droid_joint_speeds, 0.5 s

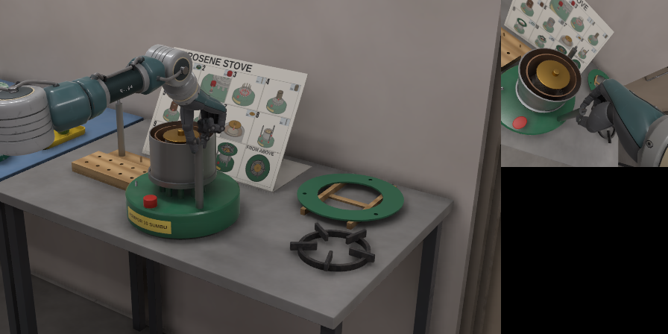R joints 66 101 -62 96 96 -57 -3, 443 -534 214, -1 -1 -100, 100 -2 -1, 6, tips 14 30 125, 16 59 125, 7 44 68, -10 42 62, -21 40 56. Torso joints 619. Base. Camera -745 -1508 840, 75 53 -40, 58 -81 1

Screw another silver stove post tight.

[0.00, 0.00, 0.00, 0.00, 0.00, 0.00, 0.00, 0.92, -0.027, 0.000, 0.000, 0.025, -0.001, 0.000, 0.000, 0.000, 0.003, 0.000, 0.000, 0.000, 0.000, 0.000, 0.000, 0.000, 0.000, 0.000, 0.000]
